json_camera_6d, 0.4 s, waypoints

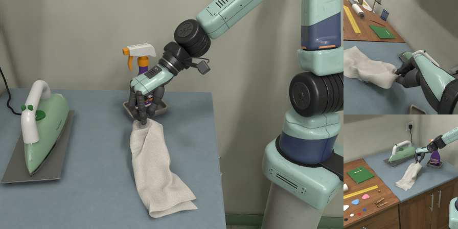R -73 9 898, -18 88 43, -84 9 -54, 0, tips 13 36 125, 25 50 126, 3 51 126, -10 43 56, -22 41 51. Camera 635, 0 -82 -57
{"arm": {"position": [-0.073, 0.009, 0.898], "rotation": [0.514, 0.459, -0.724, -0.838, 0.088, -0.539], "gripper": 0.000, "thumb": [0.013, 0.036, 0.125], "index": [0.025, 0.050, 0.126], "middle": [0.003, 0.051, 0.126], "ring": [-0.010, 0.043, 0.056], "little": [-0.022, 0.041, 0.051]}}

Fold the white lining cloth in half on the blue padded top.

{"arm": {"position": [-0.061, 0.018, 0.941], "rotation": [0.272, 0.528, -0.805, -0.962, 0.124, -0.243], "gripper": 0.000, "thumb": [0.017, 0.061, 0.116], "index": [0.020, 0.037, 0.121], "middle": [0.005, 0.040, 0.120], "ring": [-0.010, 0.042, 0.056], "little": [-0.021, 0.041, 0.051]}}
